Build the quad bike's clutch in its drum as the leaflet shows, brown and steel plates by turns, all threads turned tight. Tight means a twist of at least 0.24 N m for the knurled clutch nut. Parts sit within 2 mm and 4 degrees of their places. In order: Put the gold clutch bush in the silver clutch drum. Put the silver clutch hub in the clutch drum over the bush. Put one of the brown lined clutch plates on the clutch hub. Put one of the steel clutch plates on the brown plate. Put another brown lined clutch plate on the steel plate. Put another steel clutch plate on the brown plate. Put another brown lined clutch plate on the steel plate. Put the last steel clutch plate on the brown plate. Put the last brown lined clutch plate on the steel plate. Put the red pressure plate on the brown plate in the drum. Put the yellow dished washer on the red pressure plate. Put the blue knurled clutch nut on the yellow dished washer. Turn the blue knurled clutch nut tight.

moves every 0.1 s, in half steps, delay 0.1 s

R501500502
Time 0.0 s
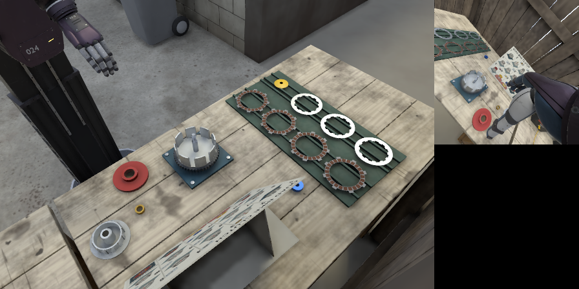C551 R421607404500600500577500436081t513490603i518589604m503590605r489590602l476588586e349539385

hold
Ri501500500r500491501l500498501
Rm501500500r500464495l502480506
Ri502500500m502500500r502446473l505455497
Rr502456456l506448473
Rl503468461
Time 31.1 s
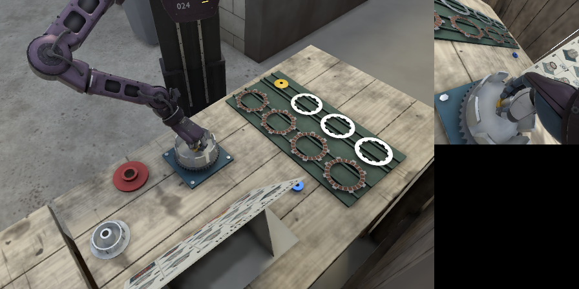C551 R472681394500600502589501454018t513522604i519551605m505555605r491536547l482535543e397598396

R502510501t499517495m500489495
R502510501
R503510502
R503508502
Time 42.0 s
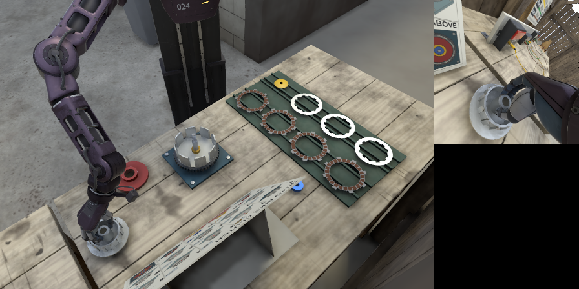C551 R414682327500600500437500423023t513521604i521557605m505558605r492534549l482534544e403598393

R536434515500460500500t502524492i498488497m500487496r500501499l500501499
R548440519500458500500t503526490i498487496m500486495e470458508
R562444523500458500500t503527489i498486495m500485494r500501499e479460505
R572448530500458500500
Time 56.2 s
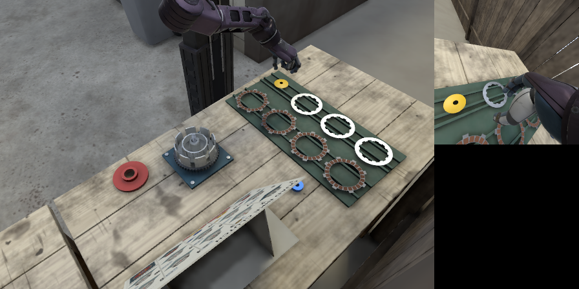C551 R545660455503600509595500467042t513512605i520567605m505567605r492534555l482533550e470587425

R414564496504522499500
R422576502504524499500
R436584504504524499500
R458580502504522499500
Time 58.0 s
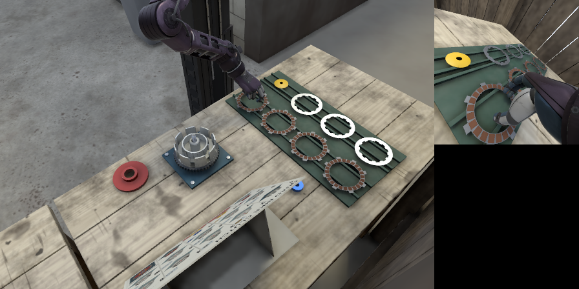C551 R522686453508599513582501442043t513511605i519568605m504564605r492533552l482533548e457598432

Rm500484494l500499499
Rm501485493
Rm500486492
Rm500487491
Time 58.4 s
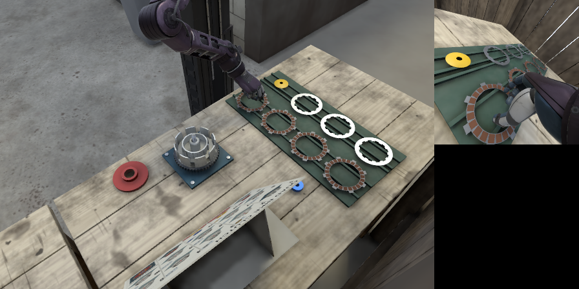C551 R522686453508599513582501442036t513509605i518570605m504545600r492532550l482532546e457598432

Rm501488490
Rm501489489
Rm500490489
Rm500491488
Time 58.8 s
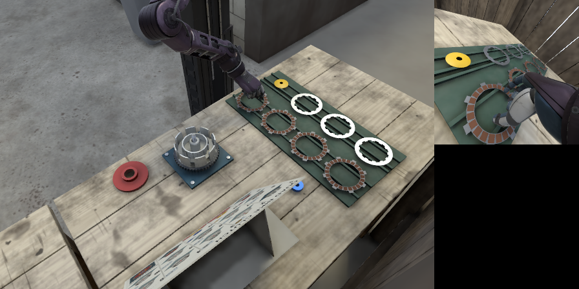C551 R522686453508599513582501442028t513509605i518570605m505529586r492532550l482532546e457598432

Rm500494489
Rm500497492
R501502502500502500500m500500494
R501506502500506500500m500501495e511502496
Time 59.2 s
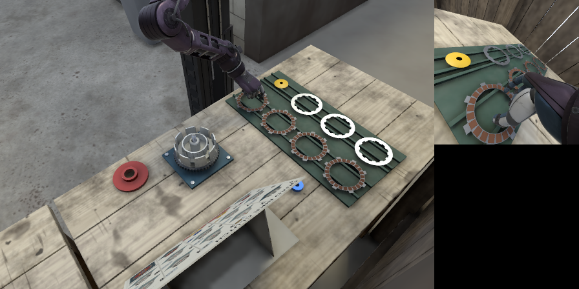C551 R522686453508599513582501442025t513509605i518570605m505522574r492532550l482532546e457598432

R501510504500510500500m500501495e512508498
R501512504500512500500m500501495
R500512506500512500500m500502495
R499512504500512500500m500502496
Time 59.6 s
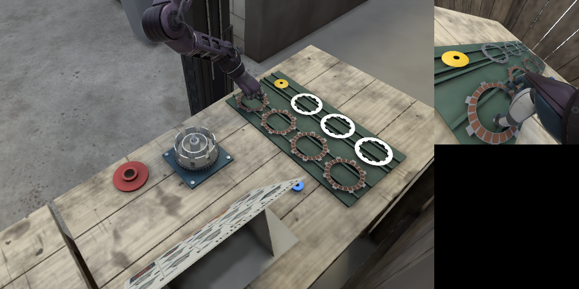C551 R522688454509599513578501437025t513509605i518570605m505524567r492532550l482532546e459600432

R499512504500510500500m500502496
R501512502500506500500m500502496
R501512502m500503496
R501512502m500503496
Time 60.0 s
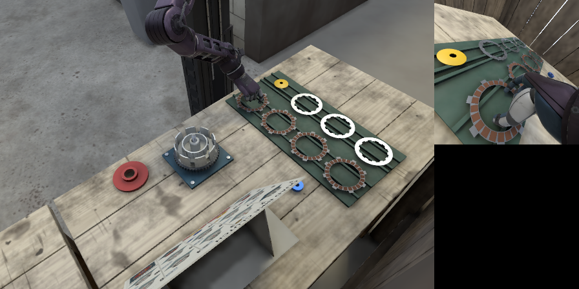C551 R521691454510599512574501433027t513509605i518570605m505527562r492532550l482532546e460603433

R503512501m500503496
R503512501m500503496
R503510501m500503497
R501508502m500503497
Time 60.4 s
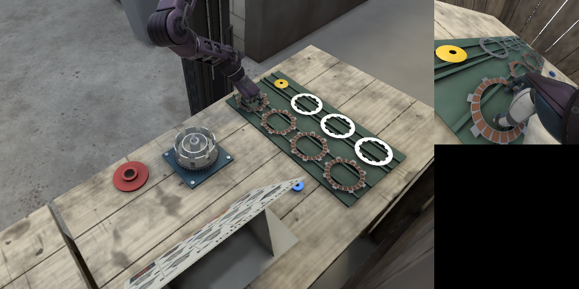C551 R522693454510599512574501433029t512509605i518570605m505531556r492532550l482532546e461604433

R501500502m500503498
hold
Rt501500499
hold
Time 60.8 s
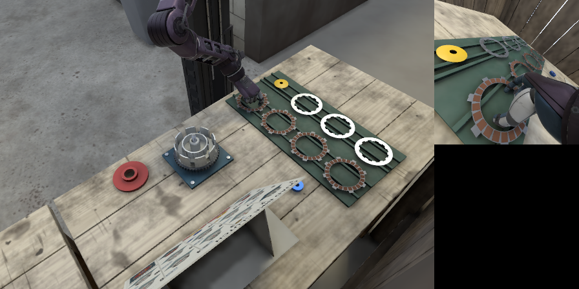C551 R522693454509599512574501433031t513509605i518570605m505534554r492532550l482532546e461604433

hold
hold
R500498500t500500501
R500496500
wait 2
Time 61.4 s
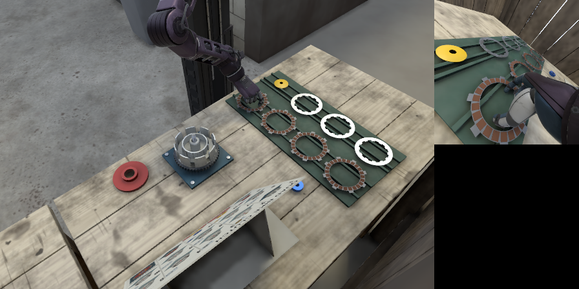C551 R521693454510599512574501433030t513509604i518570605m505534554r492532550l482532546e461604433

hold
Rt499488500i500508500
hold
Ri500508500
Ri500506500
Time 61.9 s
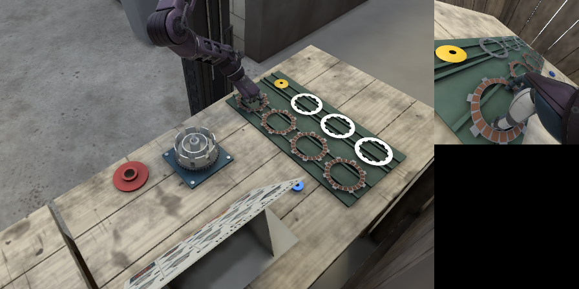C551 R521693454510599512574501433042t512500605i518576605m505534554r492532550l482532546e461604433

Rt501493499i500507500
Rt501490498i500509499
Rt501488497i500513497
Ri500517496
Rt500489498
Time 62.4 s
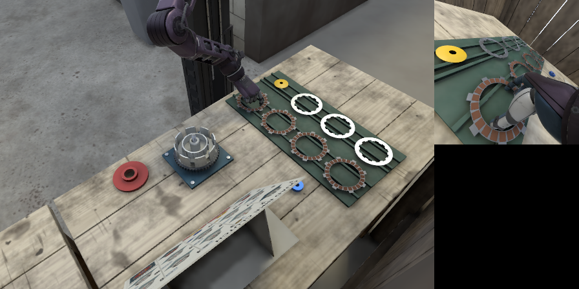C551 R521693454510599512574501433042t514501605i517577606m505534554r492532550l482532546e461604433

Rt499488498
hold
hold
R501466502498498501500
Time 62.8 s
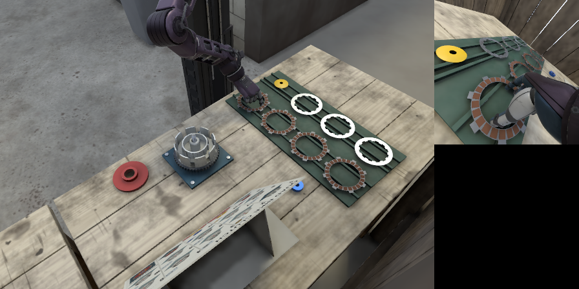C551 R521693454510599512574501433041t514503606i517580607m505534554r492532550l482532546e461604433

R496432499498492501500
R476408492500480500500
R452408483500468500500
R429416474500464500500
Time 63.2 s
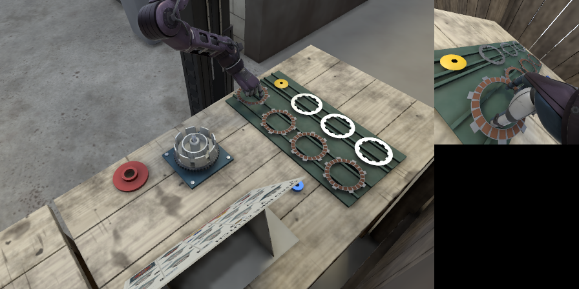C551 R520682453508599512578501437041t514503606i517580607m505534554r492532550l482532546e455596433

R414430467501466502500
R407442459503470501500
R406452450502472499500
R410460438500472500500
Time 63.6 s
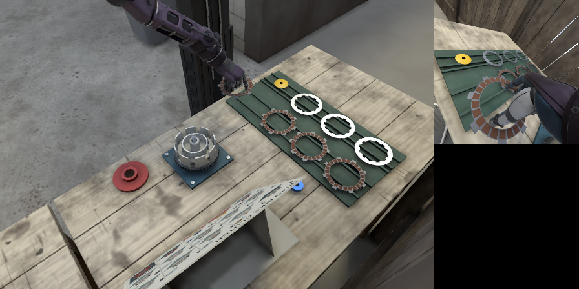C551 R503668447504599514590502457041t514503606i517580607m505534554r492532550l482532546e434576443

R416464430500472500500
R425470418500470500500
R432478409500470500500
R444484401503470501500
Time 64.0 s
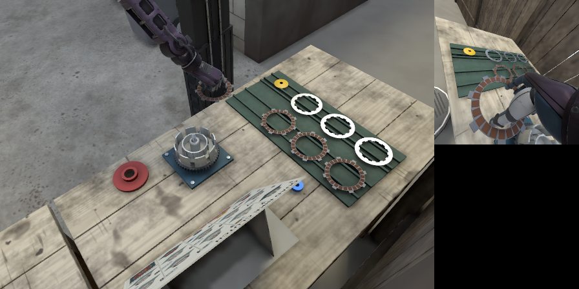C551 R486660433502599514597501475042t514503606i517580607m505534554r492532550l482532546e432560447

R452488394501472502500
R463496390501470502500
R473502389500468500500
R481512392500464500500
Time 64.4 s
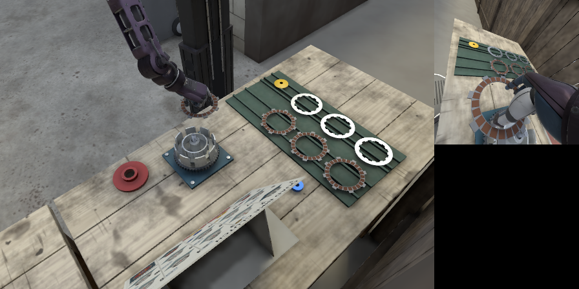C551 R475658413499599515600502495042t514503606i517580607m505534554r492532550l482532546e437562442

R488518405499464503500
R493524437499468503500
R499522468499476503500
R503514490499484503500
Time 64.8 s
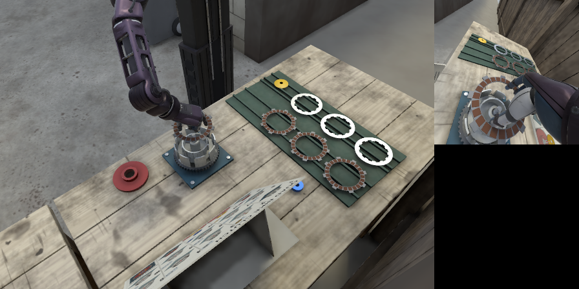C551 R472661394495599515598502519042t514503606i517580607m505534554r492532550l482532546e443584437

hold
hold
hold
hold
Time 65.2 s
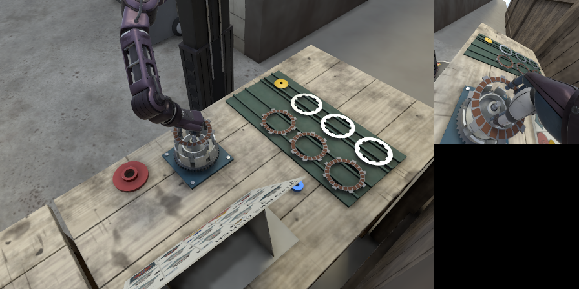C551 R472663392493599514597503526042t514503606i517580607m505534554r492532550l482532546e446589436

hold
hold
R503498503
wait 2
R501498504
hold
R501502504
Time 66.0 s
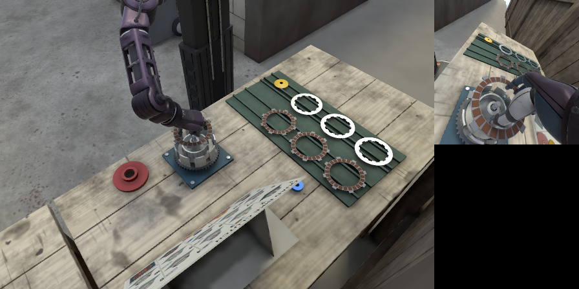C551 R472663392493599514597503526042t514503606i517580607m505534554r492532550l482532546e446588436

R501518504497498499500
R502536506497496497500
R501548504
R501548504
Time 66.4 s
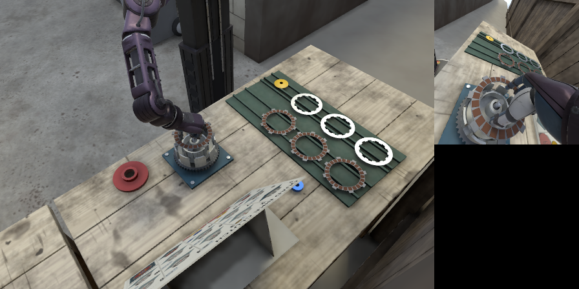C551 R472668393494599513596502527042t514503606i517580607m505534554r492532550l482532546e447591436

R503534503
R503520503
hold
hold
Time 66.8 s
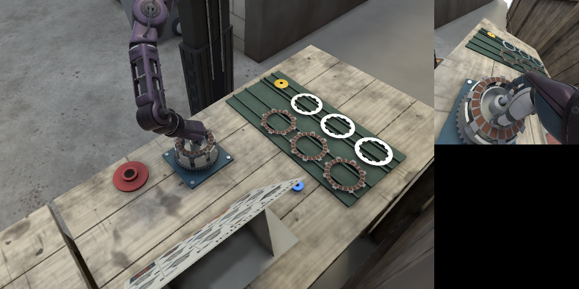C551 R472674393495599513596502527042t514503606i517580607m505534554r492532550l482532546e450597435

R501498502498500501500
R501498502
hold
hold
R499498503502502499500
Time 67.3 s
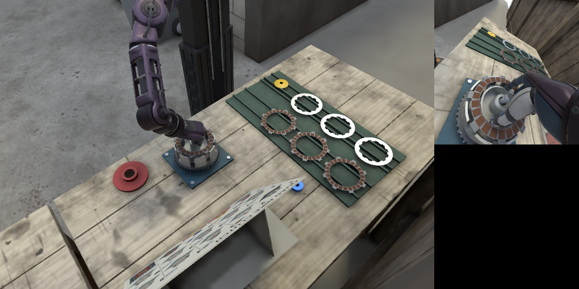C551 R472674393494599512596502527042t514503606i517580607m505534554r492532550l482532546e450597435

hold
hold
hold
Rt498499498i501504498
Rt496507497i501501499
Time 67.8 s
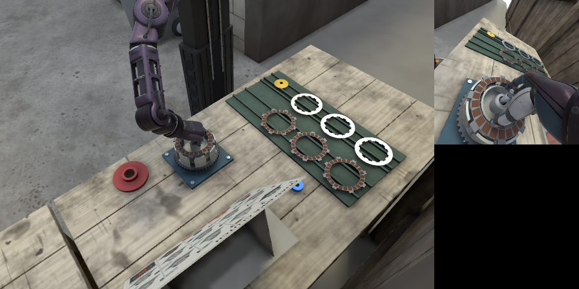C551 R471674393495599513596502526042t514503606i517580607m505534554r492532550l482532546e451598435

Rt495507498
Rt496505498
Rt501502499
Rt503500500
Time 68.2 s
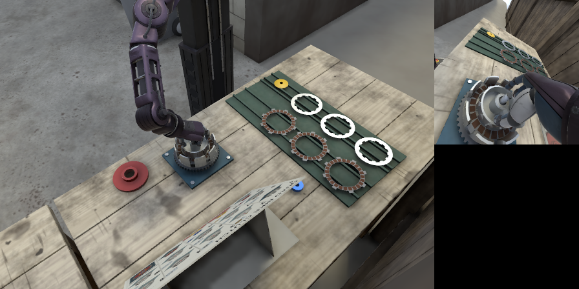C551 R471674393495599513596502526035t509510604i518581606m505534554r492532550l482532546e451598435

hold
hold
Rt501500500
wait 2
Rt500499501i500493501
hold
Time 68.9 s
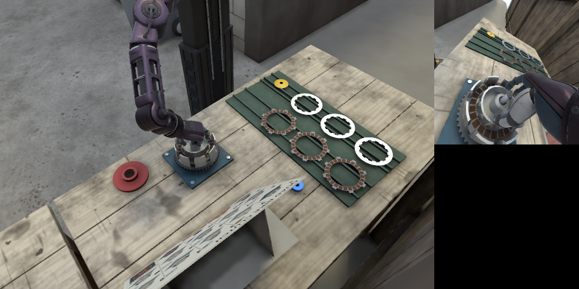C551 R471674393495599513596502526035t513510604i518581606m505534554r492532550l482532546e451598435

Ri500493500
Ri500496499
Ri500496499
Ri500497499
hold
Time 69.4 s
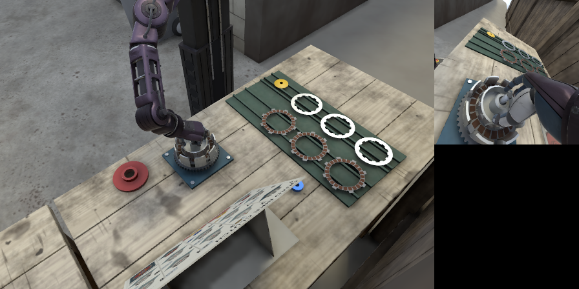C551 R471674393495599513596502526031t512509605i518571605m505534554r492532550l482532546e451598435

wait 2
R503460501
R503426501
R501434504
R500472506
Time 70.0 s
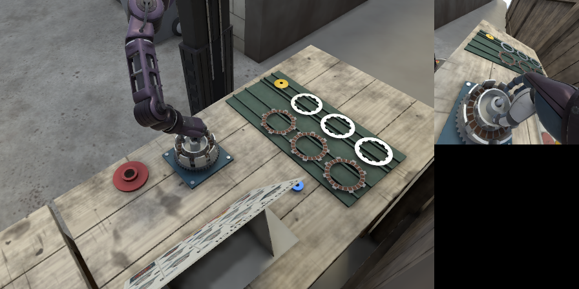C551 R472667392495599513596502526030t513509605i518570605m505534554r492532550l482532546e447592436

hold
hold
hold
R504498501
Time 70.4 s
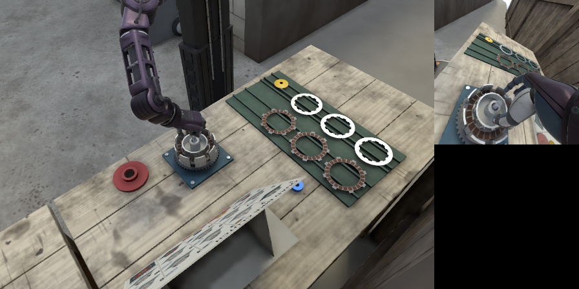C551 R471664393495599513596502526030t513509605i518570605m505534554r492532550l482532546e446589436

R515498499497502497500
R533500492492504490500
R555502483486508484500
R580500474481512477500
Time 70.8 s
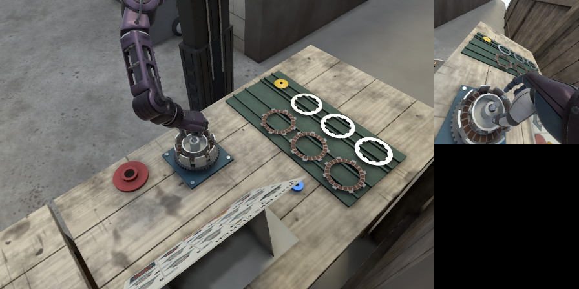C551 R474664392498599511597500525030t513509605i518570605m505534554r492532550l482532546e446589436

R601494467477518470500
R618486461475524464500e511510496
R627476457473530461500
R632464453475538458500
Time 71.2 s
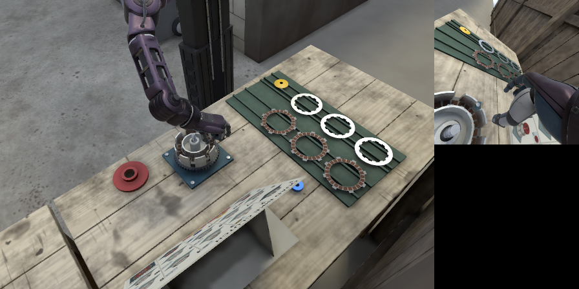C551 R493663385516599496598484515030t513509605i518570605m505534554r492532550l482532546e447591435

R629456457479544459500
R621448459486550460500
R610446463494556464500
R594448473501558468500
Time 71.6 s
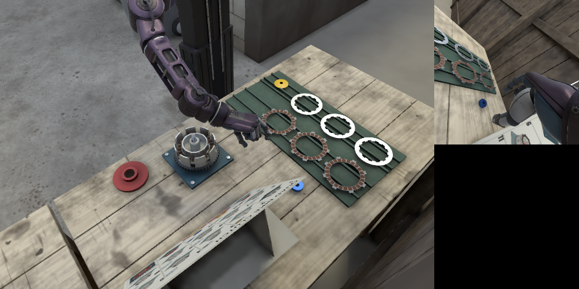C551 R519655375538589475591459492030t513509605i518570605m505534554r492532550l482532546e449594435

R579456485510560473500
R563468499519558483500e513520500
R550482516528554490500
R538496535535546498500e511522502
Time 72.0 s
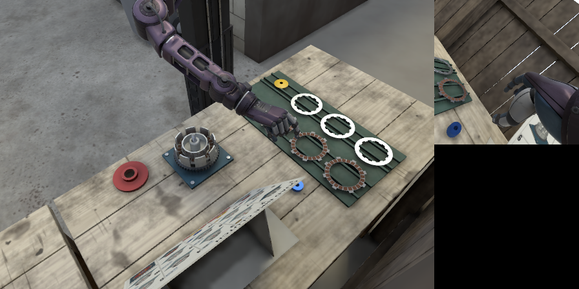C551 R535646370541584464572446456030t513509605i518570605m505534554r492532550l482532546e452598435

R529504551537538504500e511522502
R521508565540530511500e510518503
R514512576541522515500e510516503
R507512580540514518500e509512501
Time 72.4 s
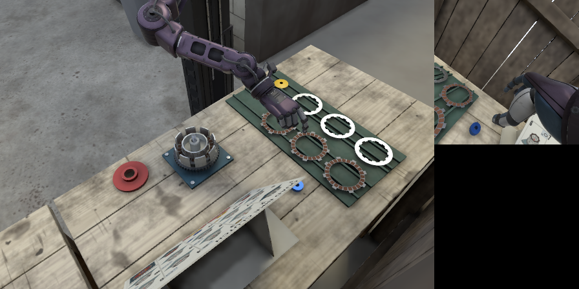C551 R540647379531592477557463427030t513509605i518570605m505534554r492532550l482532546e454602435

R503512580536508519500e507512502
R498506573530504519500e507512502
R497504565525502517500e504506501
R497502552520500514500e504506501
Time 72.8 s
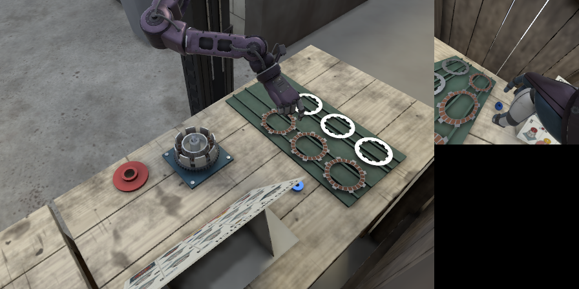C551 R541649395518598499554489416030t513509605i518570605m505534554r492532550l482532546e455605436

R497500535512498511500e503504501
R498498520506498506500
hold
R501500504
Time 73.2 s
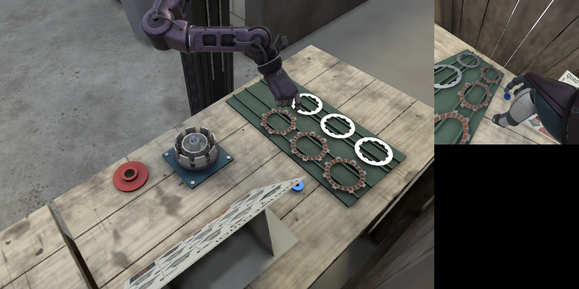C551 R540650403511599508554501416030t513509605i518570605m505534554r492532550l482532546e456606436

R501500502
hold
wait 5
R510486522
R522478545
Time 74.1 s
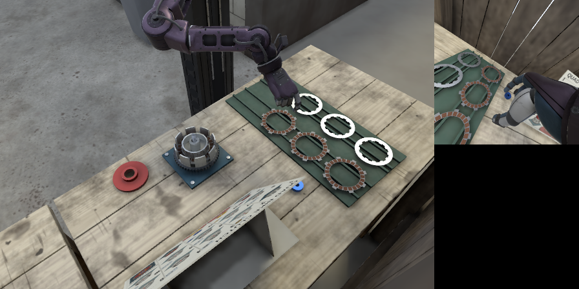C551 R540650403511599509554502416030t513509605i518570605m505534554r492532550l482532546e456606436

R537490568
R543514580
R546536583502500499500e534540507
R543550580e536540511
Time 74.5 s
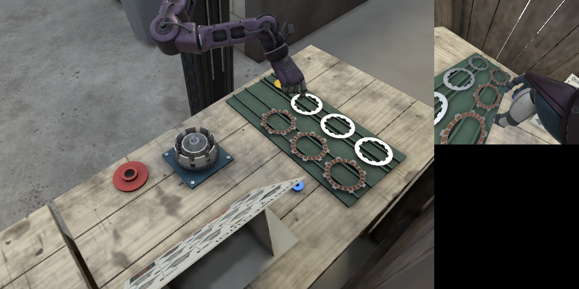C551 R547650417511599509554501416030t513509605i518570605m505534554r492532550l482532546e460611437

R539562575e535548520
R535568570
R532578561
R529584551499500498500
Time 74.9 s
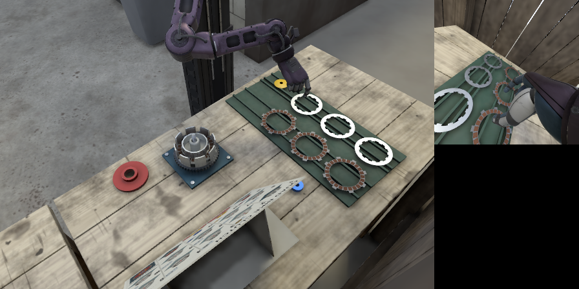C551 R554662431511599509554502416030t513509605i518570605m505534554r492532550l482532546e468621440

R520592539
R514592529
R509582518
R504562511
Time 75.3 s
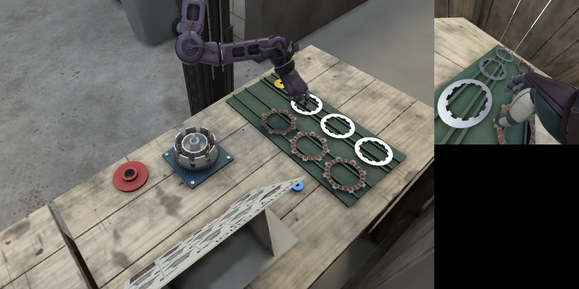C551 R558680438512599509554501416030t513509605i518570605m505534554r492532550l482532546e472631448

R502536506
hold
hold
hold
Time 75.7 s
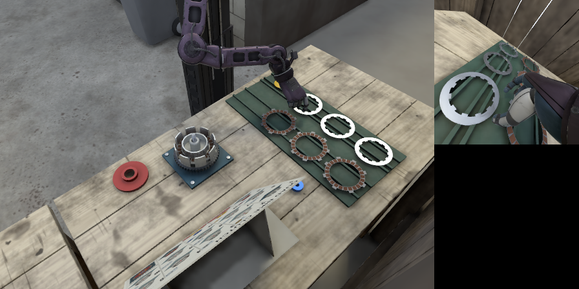C551 R559686438512599509554501416030t513509605i518570605m505534554r492532550l482532546e473634452

R500512500
R500524500
R501530502e503504503
R501526502
R501518502
